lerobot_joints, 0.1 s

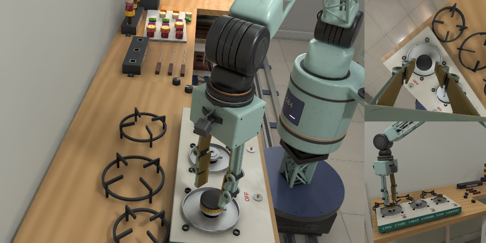R joints -37 44 75 0 60 15, 758 558 138, 0 0 -100, 39 -92 0, 62. Torso joints 28. Base. Camera 1057 1087 743, -30 -75 -59, -94 32 7
{"j1.pos": -37.5, "j2.pos": 44.4, "j3.pos": 75.2, "j4.pos": -0.1, "j5.pos": 60.4, "j6.pos": 14.7, "grip.pos": 35, "t1.pos": 28.3, "forward.pos": 0.0, "left.pos": 0.0, "turn_left.pos": 0.0}

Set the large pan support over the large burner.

{"j1.pos": -35.1, "j2.pos": 44.0, "j3.pos": 74.9, "j4.pos": -0.1, "j5.pos": 61.2, "j6.pos": 12.3, "grip.pos": 34, "t1.pos": 28.3, "forward.pos": -0.1, "left.pos": -0.1, "turn_left.pos": 0.0}
